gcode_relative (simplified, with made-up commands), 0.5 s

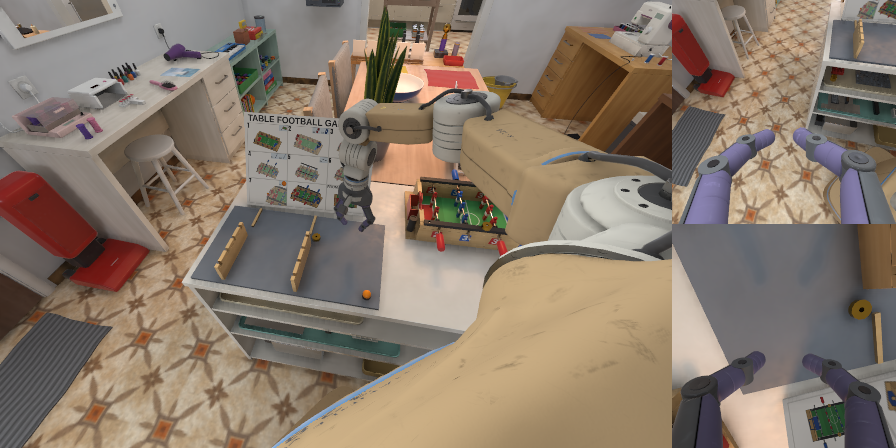R 437 -418 85, -1 0 -100, 93 37 0, 36, tips 0 -27 146, 0 26 147. L 407 382 216, 63 -44 -64, -57 -82 0, 17, tips 0 17 146, 0 -17 146. Base. Head -40 48. Camera 79 -50 654, 51 -43 -74, -64 -77 0

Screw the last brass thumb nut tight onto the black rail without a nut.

T1 G91 G1 X57.0 Y63.7 Z-16.3 A-0.1 B0.5 C19.1 S36.1
T2 G91 G1 X0.2 Y0.8 Z-0.3 A0.0 B0.0 C0.0 S17.4
